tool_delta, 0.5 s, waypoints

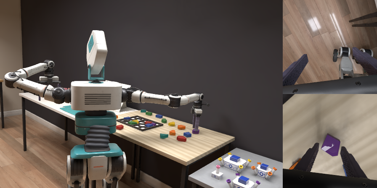R 461 618 1896, 0 100 0, 3 0 -100, 62. L -672 429 1852, 0 100 0, 87 0 50, 128. Base. Camera 656, 1 19 98, 100 -5 0

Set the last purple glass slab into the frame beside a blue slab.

R500500511500500500482 L500500500 B500500500
